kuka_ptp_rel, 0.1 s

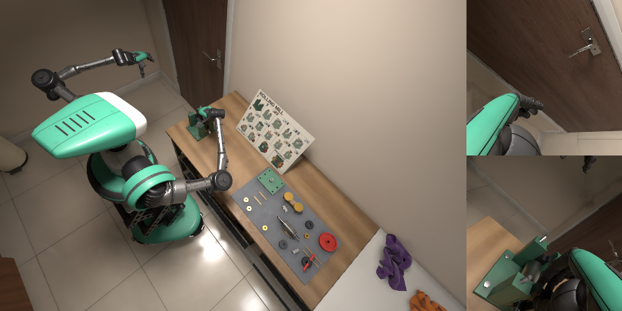R joints 67 23 -61 93 81 -71 -32, 472 56 135, 9 4 -100, 1 100 4, 11, tips 15 34 125, 21 59 126, 3 60 123, -12 89 124, -28 96 106. L joints 77 116 -62 131 65 -63 55, 382 485 259, 18 11 -98, -85 -48 -21, 96, tips 15 12 123, 21 -106 124, 4 -106 125, -13 -107 122, -28 -104 102. Torso joints 308. Base. Camera 46 -585 1187, 35 31 -88, 76 -64 7

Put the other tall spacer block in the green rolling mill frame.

R: PTP_REL {A1 -0.65, A2 0.26, A3 -0.24, A4 0.22, A5 -0.40, A6 0.58, A7 -0.25}
R: GRIP(0.0)
R: SET_middle({middle_x -0.3, middle_y 1.2, middle_z -0.1})
R: SET_ring({ring_x 0.0, ring_y 4.4, ring_z -1.0})
L: PTP_REL {A1 0.14, A2 0.38, A3 0.00, A4 0.30, A5 0.14, A6 0.08, A7 -0.02}
